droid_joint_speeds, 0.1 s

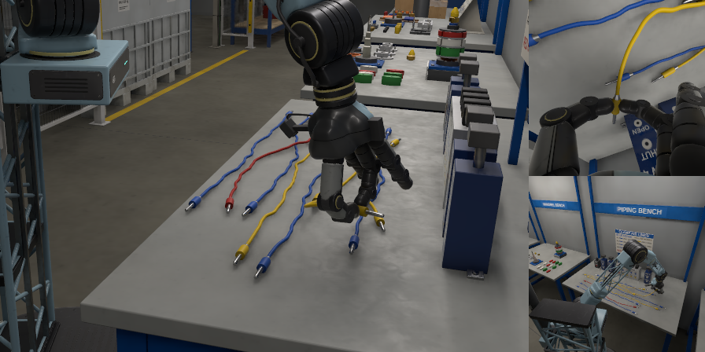R joints 58 42 14 99 5 31 -102, 596 -502 912, 26 3 -97, 62 76 19, 6, tips 0 -17 157, 30 108 170, 0 13 159, -30 108 170. Torso joints 522. Base. Camera 367 -1426 1293, 9 94 -33, 100 -8 4

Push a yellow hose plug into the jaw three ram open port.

[0.19, 0.19, 0.44, -0.21, -0.18, 0.46, -0.77, 1.00, 0.000, 0.000, 0.000, 0.000, 0.000, 0.000, 0.000, 0.000, 0.000, 0.000, 0.000, 0.000, 0.000, 0.000, 0.000, 0.00]
